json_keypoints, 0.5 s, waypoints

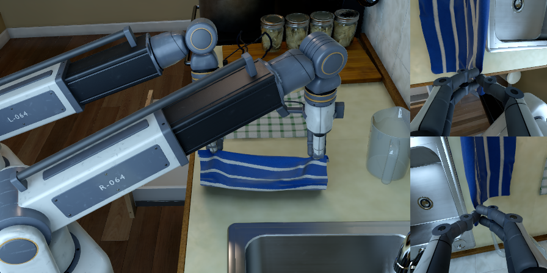R 598 -396 1084, 10 1 -99, 78 62 9, 0, tips 0 -5 143, 12 4 144, -12 7 145. L 460 -221 1088, -14 -21 -97, -75 -61 24, 0, tips 0 4 143, 12 -7 146, -12 -5 145. Camera -27 -782 1693, 50 61 -61, 73 -67 -7
{"right": {"points": [585.8, -397.4, 1203.8, 590.3, -402.0, 1083.6, 605.9, -389.6, 1085.3], "thumb": [0.0, -5.3, 142.6], "index": [11.5, 3.6, 143.8], "middle": [-11.5, 7.0, 145.1]}, "left": {"points": [476.6, -195.2, 1203.6, 452.8, -226.9, 1089.9, 467.9, -214.7, 1085.1], "thumb": [0.0, 4.4, 143.0], "index": [11.5, -7.1, 145.6], "middle": [-11.5, -5.4, 144.9]}}

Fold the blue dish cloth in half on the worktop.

{"right": {"points": [610.3, -378.5, 1144.8, 626.7, -372.7, 1025.6, 641.4, -359.9, 1029.9], "thumb": [0.0, 0.9, 139.1], "index": [11.5, -1.1, 141.8], "middle": [-11.5, -0.8, 141.9]}, "left": {"points": [494.2, -183.7, 1149.8, 484.8, -201.9, 1031.1, 499.9, -188.8, 1029.6], "thumb": [0.0, -4.0, 138.9], "index": [11.5, 1.6, 141.7], "middle": [-11.5, 0.2, 142.6]}}
